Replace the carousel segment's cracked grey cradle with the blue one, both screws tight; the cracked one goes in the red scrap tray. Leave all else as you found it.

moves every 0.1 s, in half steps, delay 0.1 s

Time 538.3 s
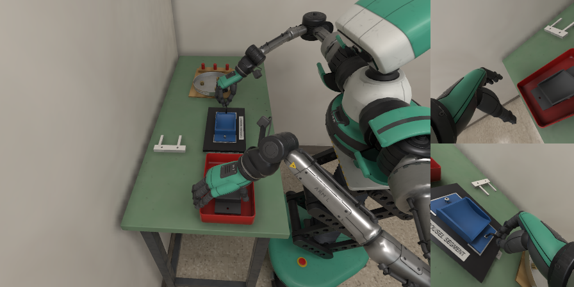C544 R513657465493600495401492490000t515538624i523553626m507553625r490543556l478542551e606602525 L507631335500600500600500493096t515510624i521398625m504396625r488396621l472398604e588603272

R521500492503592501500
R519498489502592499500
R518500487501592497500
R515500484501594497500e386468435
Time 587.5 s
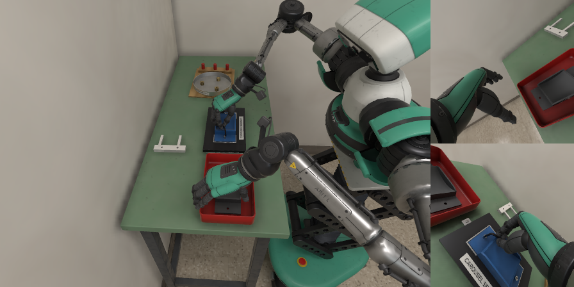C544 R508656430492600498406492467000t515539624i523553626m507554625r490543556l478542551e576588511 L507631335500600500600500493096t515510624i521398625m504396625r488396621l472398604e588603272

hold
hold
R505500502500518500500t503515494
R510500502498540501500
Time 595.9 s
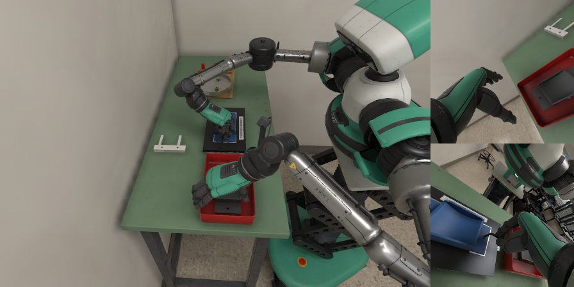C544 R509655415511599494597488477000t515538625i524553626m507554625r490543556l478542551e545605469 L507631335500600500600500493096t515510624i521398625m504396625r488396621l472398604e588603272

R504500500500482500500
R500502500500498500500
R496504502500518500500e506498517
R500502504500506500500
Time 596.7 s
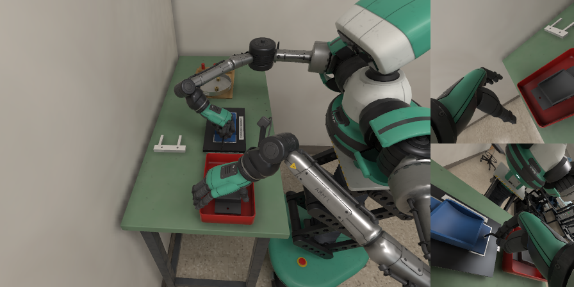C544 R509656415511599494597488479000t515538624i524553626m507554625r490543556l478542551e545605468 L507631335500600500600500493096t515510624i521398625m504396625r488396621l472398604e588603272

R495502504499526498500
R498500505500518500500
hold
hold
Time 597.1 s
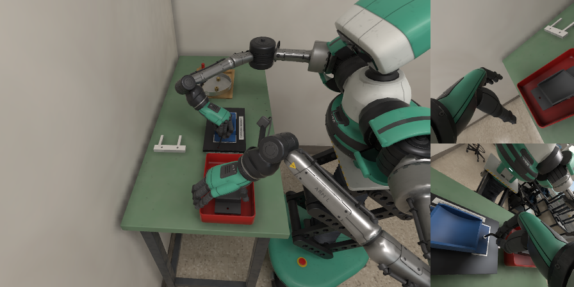C544 R509656416510599492593488466000t515538624i524553626m507554625r490543556l478542551e546606472 L507631335500600500600500493096t515510624i521398625m504396625r488396621l472398604e588603272

hold
hold
R504504500500484500500
R508504498500470500500t504516494e494494474
R508504498500466500500e493492472
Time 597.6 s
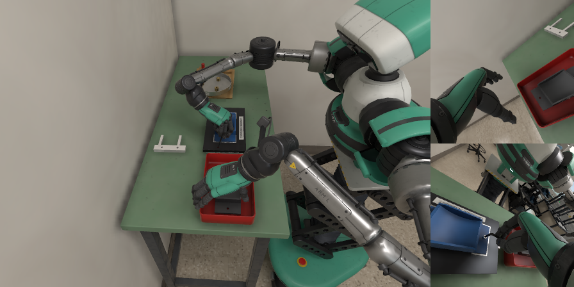C544 R509656416510599492595488470000t515538624i524553626m507554625r490543556l478542551e546606471 L507631335500600500600500493096t515510624i521398625m504396625r488396621l472398604e588603272

R505502502500474500500
R503500501502494499500
R498500501502516499500
R494500505500530500500
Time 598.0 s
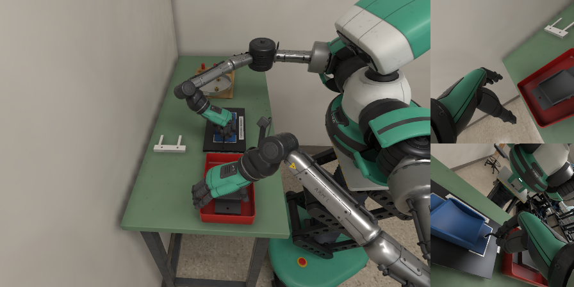C544 R510656416511599494598488486000t516538624i524553626m507554625r490543556l478542551e545605468 L507631335500600500600500493096t515510624i521398625m504396625r488396621l472398604e588603272

R492498506500534500500
R495500504500522500500
hold
hold
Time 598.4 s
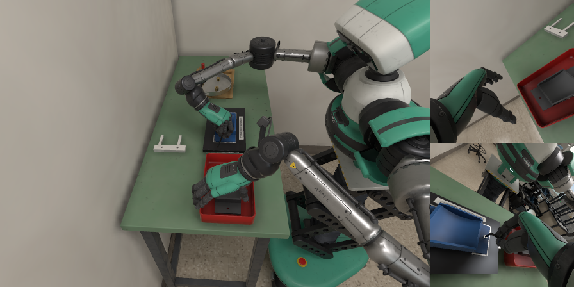C544 R509656416510599492594488467000t516538624i524553626m507554625r490543556l478542551e546606472 L507631335500600500600500493096t515510624i521398625m504396625r488396621l472398604e588603272

hold
R501500502
hold
hold
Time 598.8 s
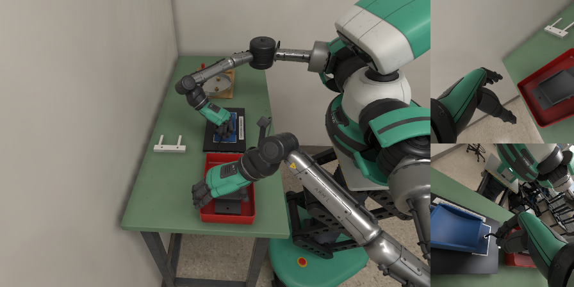C544 R509656416510599492593488467000t516538624i524553626m507554625r490543556l478542551e546606472 L507631335500600500600500493096t515510624i521398625m504396625r488396621l472398604e588603272

R497500504500520500500
R492500506500544500500e510498539
R487500511501566497500e524496564
R485500516501584497500e536498583
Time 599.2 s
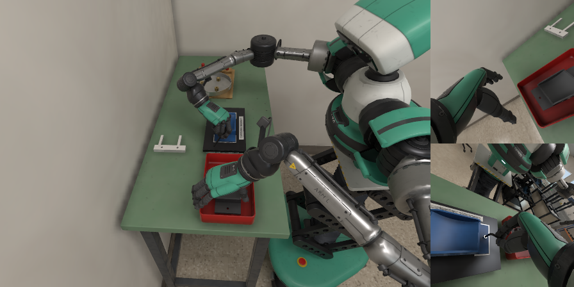C544 R507656417508599491584488448000t516538624i524553626m507554625r490543556l478542551e547606477 L506631335500600500600500493096t515510624i521398625m504396625r488396621l472398604e588603272

R486500518501592497500e548500595
R490498520501594497500t504516494m499492497e557496595
R493500523500594496500e563492589
R498500523498594496500e569484582
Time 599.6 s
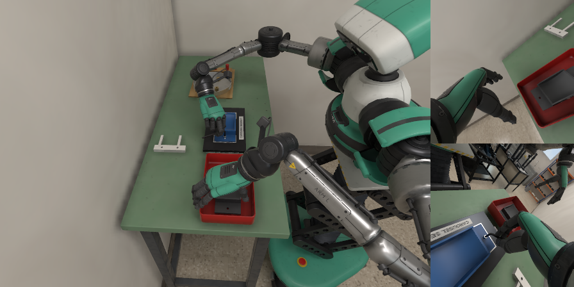C544 R504656420503599489533489406000t516538624i524553626m507554625r490543556l478542551e556605495 L507631335500600500600500493096t515510624i521398625m504396625r488396621l472398604e588603272

R502500523498594496500e571476572
R506500522498592496500
R509500518499584498500e556460542
R510500515497574499500e544454527
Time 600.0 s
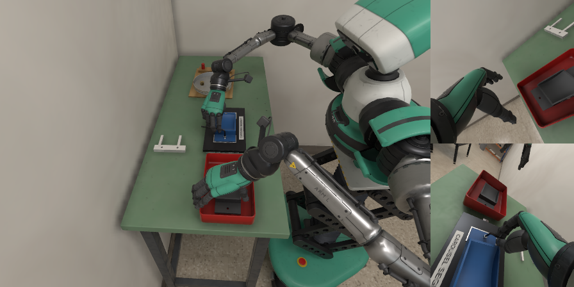C544 R504657425497599489466489407000t516538624i524553626m507553625r490543556l478542551e570600510 L507631335500600500600500493096t515510624i521398625m504396625r488396621l472398604e588603272

R512498512497566499500
R513498509497562499500e522464509
R512500507499560498500e516470506
R514500506499562498500e504486500
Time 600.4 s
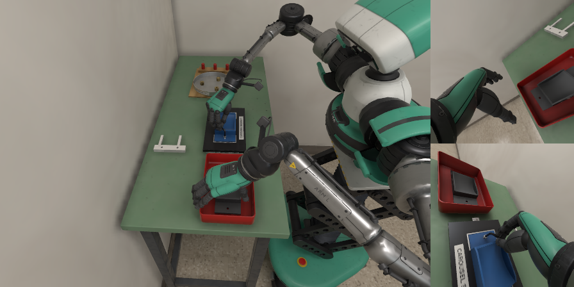C544 R506656428493599491426488434000t516538624i524553626m507553625r490543556l478542551e578592514 L507631335500600500600500493096t515510624i521398625m504396625r488396621l472398604e588603272

R519500506499572498500e493504499
R520500504500582500500e475498485
R521500501500588500500e452490465
R521498498500592500500e434482446
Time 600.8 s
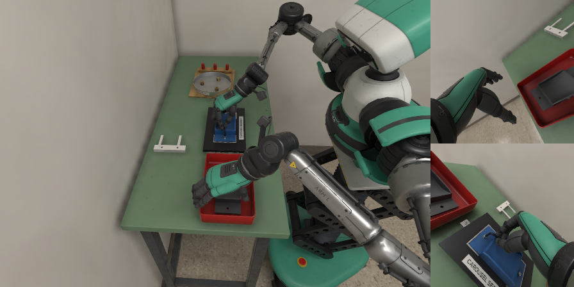C544 R510656430490599495402489482000t516538624i524553626m507553625r490543556l478542551e577590513 L507631335500600500600500493096t515510624i521398625m504396625r488396621l472398604e588603272

R522498494500594500500e421480425
R520498490500594500500e419488410
R519500489502594499500e422500402
R519500484502594499500e431496394
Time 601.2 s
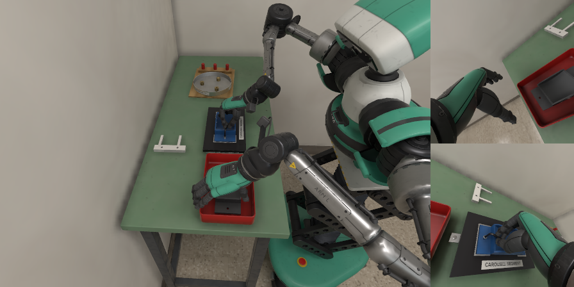C544 R514656430489599502413489549000t516538624i524553626m507553626r490543556l478542551e562587499 L507631335500600500600500493096t515510624i521398625m504396625r488396621l472398604e588603272

R517500481502594499500e446474388
R514500478501592497500e465454386 Le500500500
R508498480502576499500e481456405
R504498485502556499500e493464430
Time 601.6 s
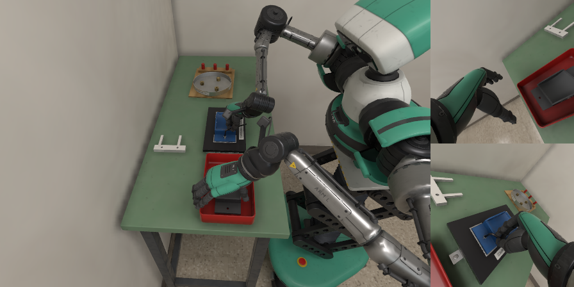C544 R518656426493599509463489592000t516538624i524553626m507553626r490543556l478542551e551582477 L507631335500600500600500493096t515510624i521398625m504396625r488396621l472398604e588603272

R501500493500532500500t502516494e499478461
R499500498500512500500
R497498499
hold
